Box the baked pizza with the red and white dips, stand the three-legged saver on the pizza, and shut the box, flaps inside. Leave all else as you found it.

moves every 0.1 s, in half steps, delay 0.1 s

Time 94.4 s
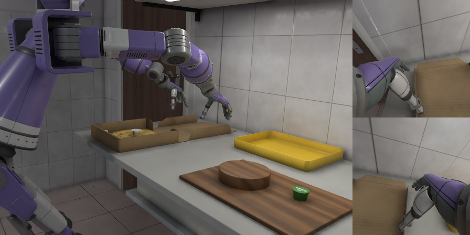C512 R544571604490595531593499536096t515488623i521604624m504604625r488604622e498499516 L507571654527595482440502420072t515512623i515395624m506456574r490460566e409498637

R505500483496484493500t500512501i500485501m500489500 L479498455497508503500t500496501i500504501
R507498475492478490500t500513501i501489500m500488500r500489500 L468496435497512505500t500495501i500505501
R508498469489472489500i501489500m500488500r500488500 L462494419497516505500t500494501i500506501e471472515
R507500467489470487500i500489500m500488500r500488500 L457496412496516507500t500487502i500513502m500500498r500500498e476474512
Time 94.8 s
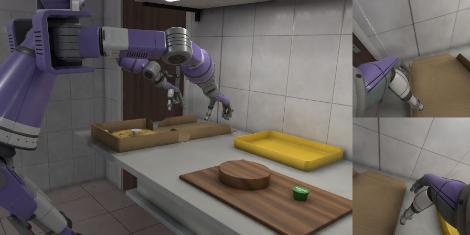C512 R546571598493597522585494553066t515504626i521584626m504586625r488585622e499498512 L499570639521595477432498427059t515504625i515404626m506456574r490460566e404494640

R509500465489470487500t500503498i500489500m500488500r500488500 L457498412494516509500t500498500i500502500m500500501r500501500e481482509
R509498467489470487500t500508499i500488500m500488500r500488500 L458496410494516509500t500502499i500496499m500500501r500500501e481482507
R506498469489470487500t500510500i500488500m500488500r500488500 L457494412494516507500t500505499r500500501e486480505
R507502467489470487500t500512500i500494500m500489500r500493500 L457498412496518507500
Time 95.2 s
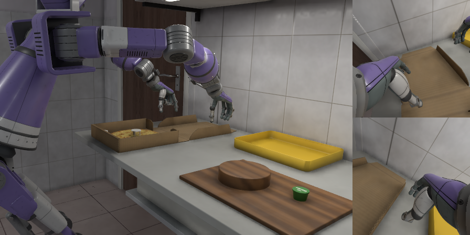C512 R548571591498599514572491569046t515511624i521571626m504572625r488572622e501496506 L491570622514595472425492434058t515503625i515403625m506456574r490460566e401490641

R507500467489468487500t500512500i500494500m500495500r500495500 L459498412496516507500
R507500467489470489500t500511500m500497500r500497500 L461496415494516507500
R506500469487470488500t500504500i500498500 L459496414494516509500e505488495
R506500469487470486500t500506499i500495499m500496499 L457496414495516509500e513484491
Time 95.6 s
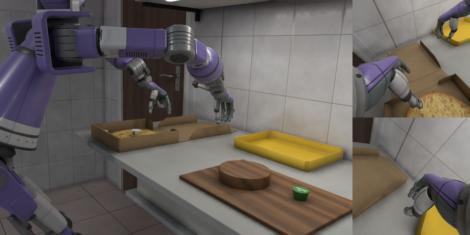C512 R550571584505600506553492584027t515523625i521565626m504566625r488567622e501497500 L481569602506595468418486444060t515504625i515403625m506456574r490460566e400488641

R507500467489470487500t500502500i500500499m500499500r500499500 L459496412496516507500e515492492
R507500467489470487500t500503500i500499500m500499500 L459498412494516507500e517494490
R509500467489470487500t501511497i500495498m500498499 L459498412494516507500
R507498467489470487500t500501500i500501500m500501500 L461496415496516507500
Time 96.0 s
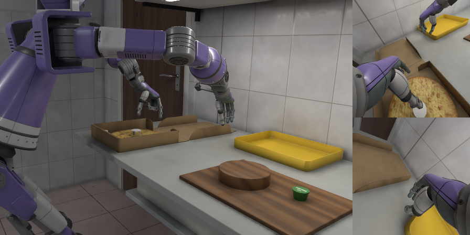C512 R552571577515599500532495594019t516529624i521562625m504564625r488566622e501499494 L472568583497594465413480455060t515504625i515403625m506456574r490460566e404487639

R507502465487468486500t499499501i500503501 L458498410495516509500
R507500467489468487500 L459496412494516507500e536496474
R507502467489470489500 L459496412494516507500
R507500465489470487500 L459496412496516507500
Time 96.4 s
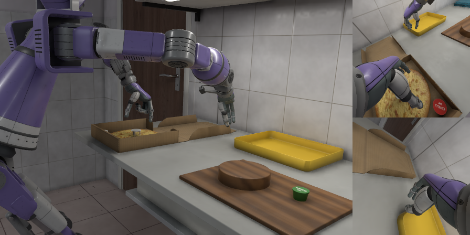C512 R553571569525597496509501600022t515528625i521565626m504565625r488566622e501501489 L462567564488592463409474466060t515504625i515403625m506456574r490460566e412486634

R507500465489470487500 L457498412496516507500
R507500467489470487500 L461496415494516507500e543504462
R506500469489470487500 L461496415494516507500e547500457
R505500474490476491500e499496489 L469496432497512505500
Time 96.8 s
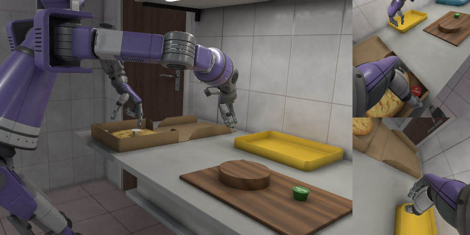C512 R555571561536593496487509599022t515528625i521565626m504565625r488566622e501502484 L453566545479590462407469478060t515504625i515403625m506456574r490460566e422487626

R505498481493484494500 L478498453497508505500
R502496492497492495500 L490498477
L496502493
hold
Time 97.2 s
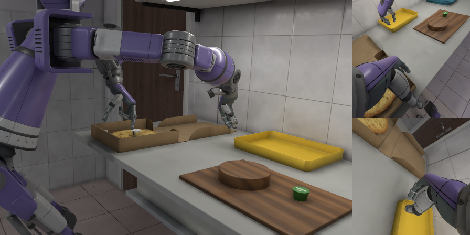C512 R556571559540592496480513597022t515528625i521565626m504565625r488566622e501501483 L450566538475589461408466482060t515504625i515403625m506456574r490460566e425488622

hold
B500499501
B496497509
B489493523
B481488540
